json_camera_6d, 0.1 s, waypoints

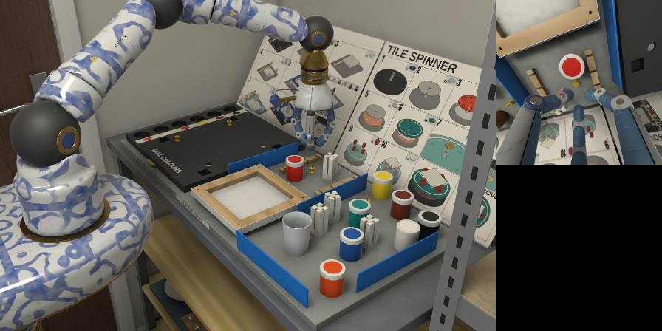R 148 -56 1198, 3 87 49, 24 -48 84, 21, tips 0 -18 146, 16 9 147, -16 9 147. Base. Camera 644, -3 -87 -49
{"arm": {"position": [0.148, -0.056, 1.198], "rotation": [-0.970, -0.093, 0.224, 0.241, -0.485, 0.841], "gripper": 0.021, "thumb": [0.000, -0.018, 0.146], "index": [0.016, 0.009, 0.147], "middle": [-0.016, 0.009, 0.147]}, "base": [0.000, 0.000, 0.000]}

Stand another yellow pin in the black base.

{"arm": {"position": [0.150, -0.028, 1.205], "rotation": [-0.967, -0.099, 0.236, 0.254, -0.484, 0.837], "gripper": 0.022, "thumb": [0.000, -0.018, 0.147], "index": [0.016, 0.009, 0.147], "middle": [-0.016, 0.010, 0.147]}, "base": [0.000, 0.000, 0.000]}
